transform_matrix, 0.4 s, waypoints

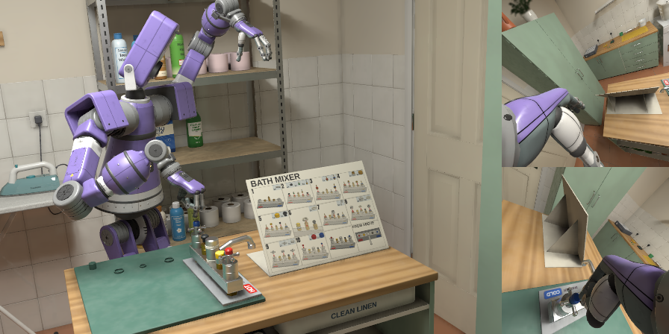R 417 -209 179, -1 -3 -100, 98 22 -2, 0, tips 21 44 80, 18 48 125, 6 44 74, -10 41 66. L 348 279 616, 0 0 -100, -100 0 0, 96, tips 15 12 123, 21 -106 124, 4 -106 125, -13 -107 122. Base. Camera 1436 -1414 704, -54 81 -24, 84 54 -7
right matrix: -0.220 0.975 -0.014 0.417 0.975 0.220 -0.027 -0.209 -0.023 -0.020 -1.000 0.179; gripper: 0.000; thumb: 0.021 0.044 0.080; index: 0.018 0.048 0.125; middle: 0.006 0.044 0.074; ring: -0.010 0.041 0.066
left matrix: 0.000 -1.000 0.000 0.348 -1.000 0.000 0.000 0.279 0.000 0.000 -1.000 0.616; gripper: 0.096; thumb: 0.015 0.012 0.123; index: 0.021 -0.106 0.124; middle: 0.004 -0.106 0.125; ring: -0.013 -0.107 0.122
base: 0.000 0.000 0.000

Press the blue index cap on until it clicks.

right matrix: -0.221 0.975 -0.007 0.415 0.975 0.221 -0.010 -0.208 -0.008 -0.009 -1.000 0.163; index: 0.017 0.048 0.124
